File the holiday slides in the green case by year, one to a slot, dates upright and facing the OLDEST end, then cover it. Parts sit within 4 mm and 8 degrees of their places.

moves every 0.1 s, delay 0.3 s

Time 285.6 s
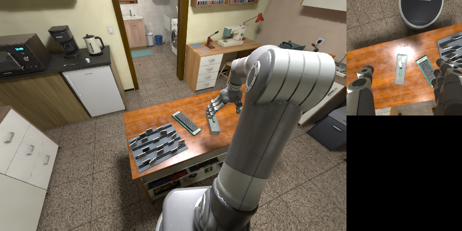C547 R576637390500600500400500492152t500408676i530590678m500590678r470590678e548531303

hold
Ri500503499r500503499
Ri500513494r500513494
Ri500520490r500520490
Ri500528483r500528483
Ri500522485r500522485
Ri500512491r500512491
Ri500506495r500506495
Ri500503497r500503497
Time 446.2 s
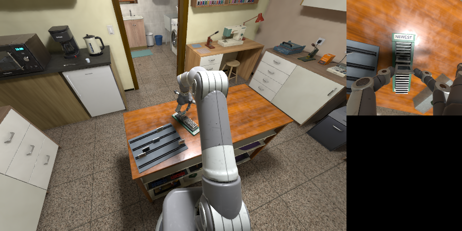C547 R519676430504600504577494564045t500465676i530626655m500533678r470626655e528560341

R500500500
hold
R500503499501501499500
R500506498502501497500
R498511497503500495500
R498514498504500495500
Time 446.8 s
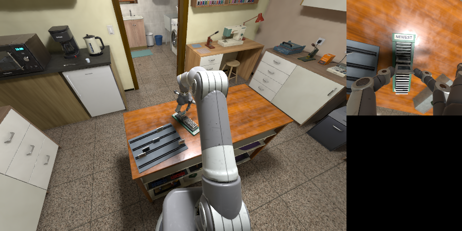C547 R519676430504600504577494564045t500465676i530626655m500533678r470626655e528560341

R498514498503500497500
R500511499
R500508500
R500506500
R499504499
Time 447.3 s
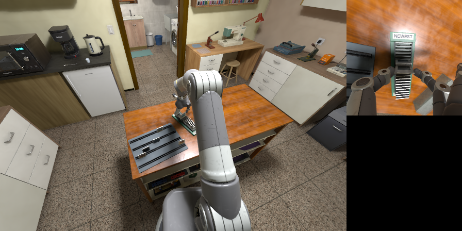C547 R518682429511599509577486563045t500465676i530626655m500533678r470626655e523560341

R498504498
R499505499499500501500
R501506501498500503500
R503508502496500505500
R504509503495500506500
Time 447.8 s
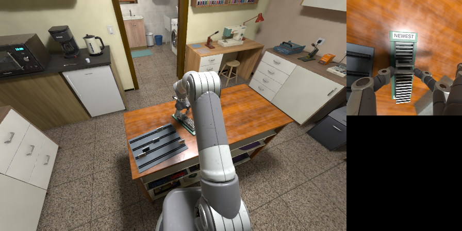C547 R518686429511599509577486563045t500465676i530626655m500533678r470626655e523562342

R503508502496500505500
R502505501
R500502500
hold
hold
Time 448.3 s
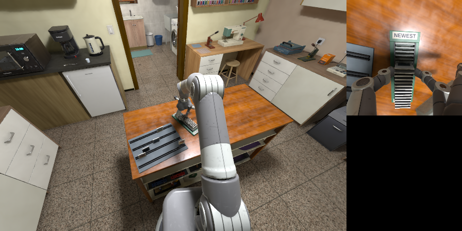C547 R519690429503600502577496563045t500465676i530626655m500533678r470626655e528567346

R501500500
hold
hold
Rt500501500m500499500
R500499500t500501500
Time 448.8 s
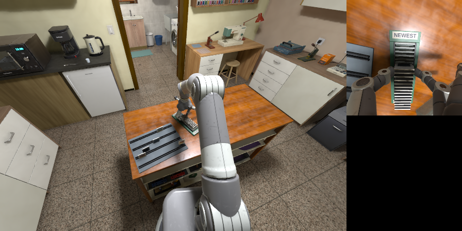C547 R519690430503600503577496563045t500465676i530626655m500533678r470626655e529567346

R500496500t500499500m500500499
R500493500t500498500m500501500
R500487500t500497500m500502500
R500482499t500496500m500504500
R499481495500501500500
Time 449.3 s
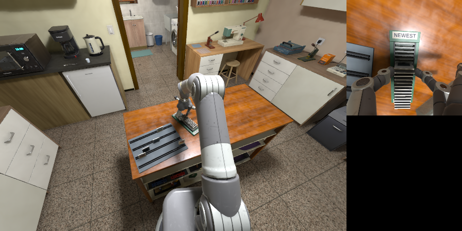C547 R519689430503600503577496563048t500463676i530626655m500535678r470626655e529566345

R499485489t500497500i500499501m500502500r500499501
R498491478499503500500
R496496467500505499500
R495499457500506499500
R494500449500507500500e498472473
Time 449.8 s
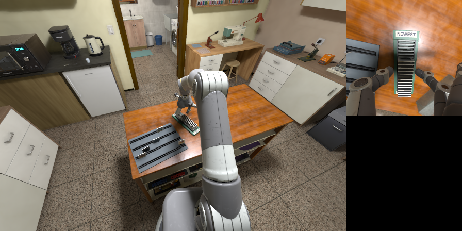C547 R519680424503600502579496561056t500460676i530626656m500539678r470626656e528558340

R495500447500507500500e498473471
R494501446499507499500e495476471
R493503447499507499500
R494505449499507499500
R496505456499506499500
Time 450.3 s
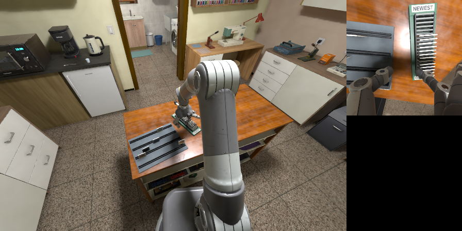C547 R516680397504600503586495550056t500459676i530625656m500539678r470625656e526543324

R496505465500505500500
R497504477500503500500
R499503488499502500500
R499502496
R500502499
